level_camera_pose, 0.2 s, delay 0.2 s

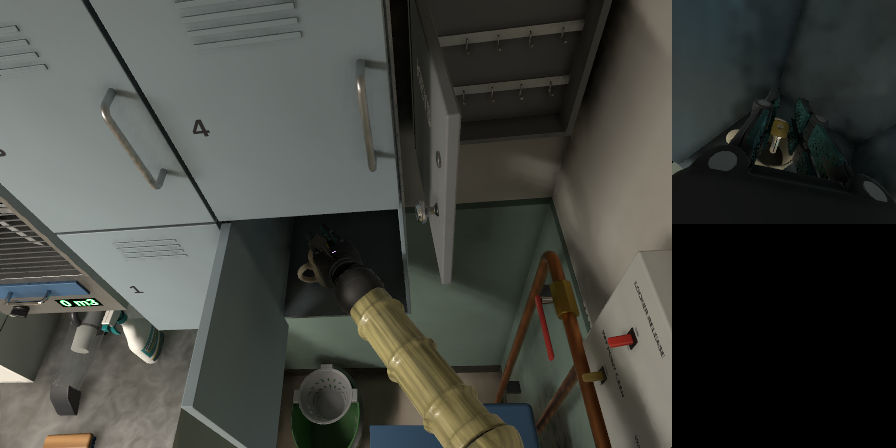R -168 834 596, -39 43 82, 90 1 43, 21. Camera 981, -13 79 60, 99 16 0
R458709399461543582590501543021

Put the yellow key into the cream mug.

R457716400461542582590500543011
